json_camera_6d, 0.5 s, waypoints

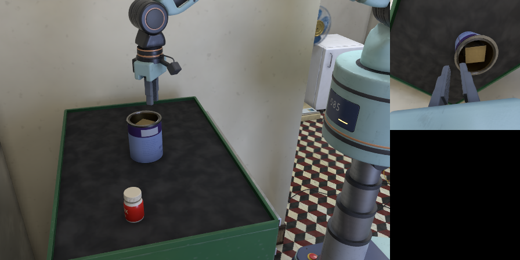R -113 -67 963, -1 88 48, -38 44 -81, 18. Camera 535, 0 -88 -48
{"arm": {"position": [-0.113, -0.067, 0.963], "rotation": [0.924, 0.191, -0.331, -0.382, 0.442, -0.812], "gripper": 0.018}}

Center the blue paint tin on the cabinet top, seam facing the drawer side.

{"arm": {"position": [-0.087, -0.119, 0.941], "rotation": [0.924, 0.190, -0.332, -0.382, 0.441, -0.812], "gripper": 0.080}}
